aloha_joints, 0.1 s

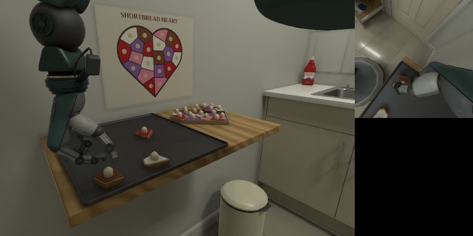R joints -40 59 104 17 -35, 381 263 45, -15 -58 -80, 20 77 -60, 0, tips 57 26 119, 20 43 118, 5 40 64. Torso joints 841. Base. Camera 26 406 234, 68 -68 -30, -71 -71 -1
[-0.703, 1.027, 1.814, 0.298, -0.611, 0.00, 0.057, 0.026, 0.119, 0.020, 0.043, 0.118, 0.005, 0.040, 0.064, 0.841, 0.000, 0.000, 0.000]

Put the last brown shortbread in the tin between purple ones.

[-0.704, 1.027, 1.814, 0.298, -0.610, 0.00, 0.055, 0.037, 0.119, 0.020, 0.043, 0.118, 0.005, 0.040, 0.064, 0.841, 0.000, 0.000, 0.000]
